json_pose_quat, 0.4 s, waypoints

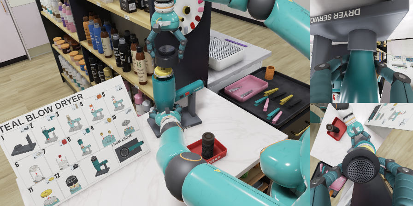R 557 -328 323, 0 1 -100, 99 14 0, 75, tips 0 -48 146, 12 45 147, -12 44 147. L 571 -313 84, 50 -80 -34, 85 53 1, 51, tips 0 34 145, 12 -32 147, -12 -35 147. Base. Camera 197 410 735, 40 -69 -60, -89 -45 -8
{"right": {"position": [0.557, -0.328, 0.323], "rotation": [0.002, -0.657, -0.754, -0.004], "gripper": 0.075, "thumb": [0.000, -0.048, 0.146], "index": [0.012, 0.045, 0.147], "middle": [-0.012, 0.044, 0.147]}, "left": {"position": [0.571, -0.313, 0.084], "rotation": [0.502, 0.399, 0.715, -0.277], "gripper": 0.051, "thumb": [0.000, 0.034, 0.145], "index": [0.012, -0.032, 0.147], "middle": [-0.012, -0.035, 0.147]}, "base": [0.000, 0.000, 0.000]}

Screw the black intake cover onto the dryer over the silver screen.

{"right": {"position": [0.574, -0.326, 0.317], "rotation": [-0.003, -0.656, -0.755, -0.005], "gripper": 0.061, "thumb": [0.000, -0.018, 0.141], "index": [0.012, 0.021, 0.144], "middle": [-0.012, 0.019, 0.143]}, "left": {"position": [0.570, -0.312, 0.085], "rotation": [0.503, 0.399, 0.716, -0.276], "gripper": 0.036, "thumb": [0.000, 0.005, 0.136], "index": [0.012, -0.011, 0.142], "middle": [-0.012, -0.012, 0.141]}}
